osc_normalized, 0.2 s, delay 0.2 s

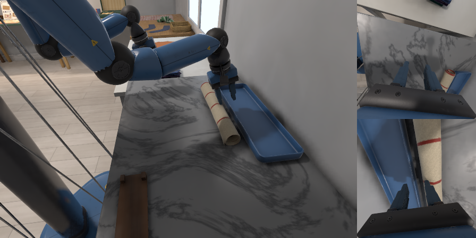R 628 -192 67, 27 -11 -96, -89 35 -29, 42. L 467 141 108, 28 -11 -95, 89 -35 30, 40. Base. Camera 188 -635 446, 36 70 -62, 88 -48 -3

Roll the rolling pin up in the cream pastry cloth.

[-0.120, 0.050, 0.029, 0.000, 0.000, 0.000, -0.44, 0.000, 0.000, 0.000, 0.000, 0.000, 0.000, 0.14, 0.000, 0.000, 0.000]
